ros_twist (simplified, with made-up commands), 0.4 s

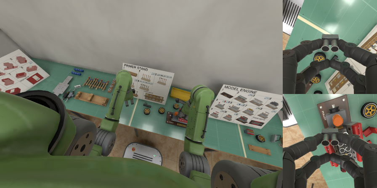R 402 -190 191, -1 -1 -100, 97 -26 -1, 18, tips 18 -16 147, 18 18 147, -18 6 142, -18 -6 142. L 402 189 192, 0 0 -100, 87 50 0, 19, tips 18 17 146, 18 -17 146, -18 -5 142, -18 6 142. Base. Camera 98 17 848, 50 13 -85, 26 -97 0

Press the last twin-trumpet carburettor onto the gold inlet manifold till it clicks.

right_twist: {linear: {x: -0.001, y: -0.002, z: 0.000}, angular: {x: 0.00, y: 0.00, z: 0.00}}
right_gripper: {position: 0.004}
right_thumb: {thumb_x: 0.000, thumb_y: 0.000, thumb_z: 0.000}
right_index: {index_x: 0.000, index_y: 0.000, index_z: 0.000}
right_middle: {middle_x: 0.000, middle_y: 0.000, middle_z: 0.000}
right_ring: {ring_x: 0.000, ring_y: 0.000, ring_z: 0.000}
left_twist: {linear: {x: -0.001, y: -0.002, z: 0.001}, angular: {x: 0.00, y: 0.00, z: 0.00}}
left_gripper: {position: 0.004}
left_thumb: {thumb_x: 0.000, thumb_y: 0.000, thumb_z: 0.000}
left_index: {index_x: 0.000, index_y: 0.000, index_z: 0.000}
left_middle: {middle_x: 0.000, middle_y: 0.000, middle_z: 0.000}
left_ring: {ring_x: 0.000, ring_y: 0.000, ring_z: 0.000}
cmd_vel: {linear: {x: 0.000, y: -0.245}, angular: {z: 0.004}}
